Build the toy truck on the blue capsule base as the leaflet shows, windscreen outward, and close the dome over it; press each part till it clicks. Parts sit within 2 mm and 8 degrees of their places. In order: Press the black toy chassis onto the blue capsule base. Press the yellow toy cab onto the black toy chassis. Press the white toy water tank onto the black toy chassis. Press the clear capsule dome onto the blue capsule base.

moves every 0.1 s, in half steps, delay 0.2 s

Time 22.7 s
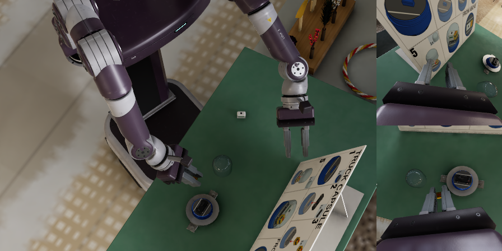C562 R469893416554583488474503403016e421784451 L537877425503560420400500496034e500808519

R506494485497552518500
R505494486497552518500
R505494486496554515500
R507494488493554510500
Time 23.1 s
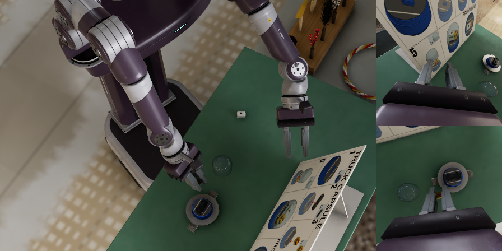C562 R471893413534589470440496420016e428781457 L537877425503560420400500496034e500808519

R507492488490554507500
R504492488488554503500
R505492486484552501500
R505494486481552499500
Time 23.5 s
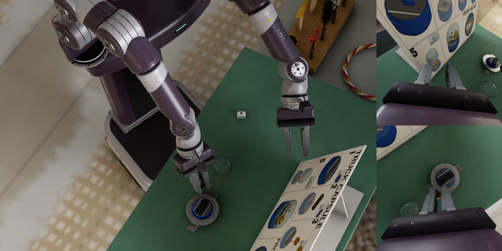C562 R472892409512589457414488451016e432786465 L537877425503560420400500496034e500808519

R507494488481552496500
R506492489480550493500
R504492491480550493500
R503492490479550492500
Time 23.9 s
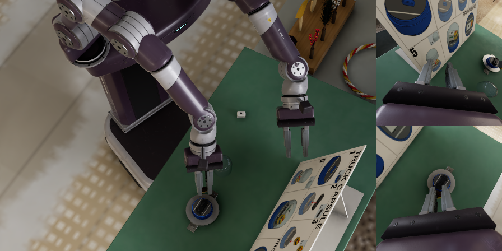C562 R474891406494583444402486489016e437793469 L537877425503560420400500496034e500808519

R503492490479550492500
R503494492479548492500
R503494492482544494500
R502494494484536495500
